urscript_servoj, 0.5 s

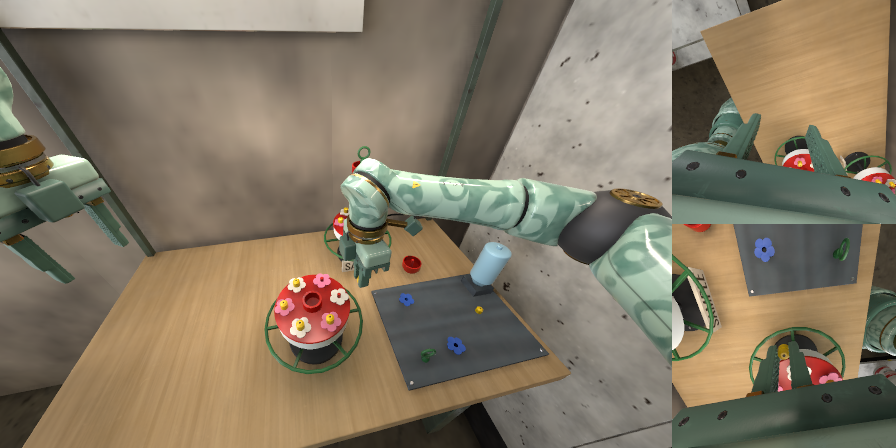R joints 97 21 -90 98 -125 110 -67, 463 -53 162, -1 0 -100, -95 -31 1, 14. L joints 129 72 -95 119 -120 135 -109, 379 340 316, 1 0 -100, 95 -32 1, 60. Torso joints 320. Base. Head 0 38. Camera 160 0 540, 79 0 -61, 0 -100 0
servoj([1.7000, 0.3696, -1.5651, 1.7098, -2.1882, 1.9181, -1.1617]) # right
rq_move(222) # right
servoj([2.2502, 1.2529, -1.6634, 2.0697, -2.0934, 2.3478, -1.9060]) # left
rq_move(117) # left
set_torso([0.320])
set_base([0.000, 0.000, 0.0000])
set_head([-0.0002, 0.6613])

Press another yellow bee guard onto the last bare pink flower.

servoj([1.7370, 0.1244, -1.5677, 1.4571, -2.1633, 1.9250, -1.1720]) # right
rq_move(255) # right
servoj([2.2496, 1.2519, -1.6624, 2.0694, -2.0918, 2.3471, -1.9044]) # left
set_base([0.000, 0.000, -0.0001])
set_head([-0.0027, 0.6610])
